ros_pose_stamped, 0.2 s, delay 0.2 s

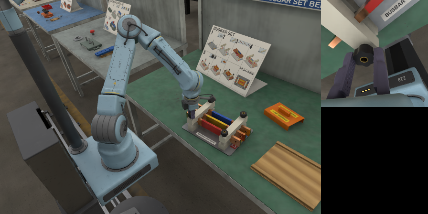R 419 -84 107, 0 0 -100, -39 -92 0, 29. Camera -119 -666 824, 42 65 -63, 78 -62 -12
pose: {position: {x: 0.4188, y: -0.0845, z: 0.1070}, orientation: {x: -0.980, y: 0.198, z: -0.001, w: 0.000}}
gripper: {position: 0.0286}

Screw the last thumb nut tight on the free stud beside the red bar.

pose: {position: {x: 0.4119, y: -0.0793, z: 0.1060}, orientation: {x: -0.883, y: 0.469, z: -0.001, w: 0.000}}
gripper: {position: 0.0000}
